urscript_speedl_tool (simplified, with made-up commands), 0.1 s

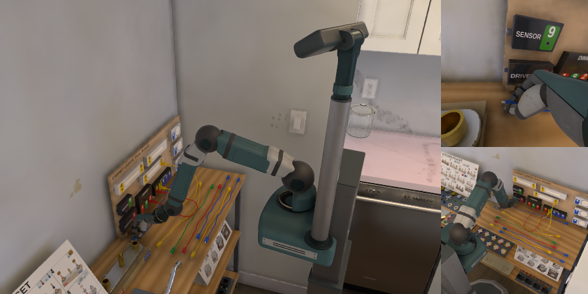R -360 1075 1224, -42 84 -35, -68 -4 73, 2, tips 18 33 124, 16 56 125, 6 44 70. Camera 1940, 0 47 89, 100 0 0

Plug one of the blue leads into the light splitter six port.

speedl(in_tool([0.009, -0.004, -0.141, -0.05, -0.01, 0.08]), a=5)
rq_move(255)
set_thumb([-0.003, -0.043, 0.015])
set_index([-0.008, 0.037, 0.016])
set_middle([0.000, 0.001, -0.018])
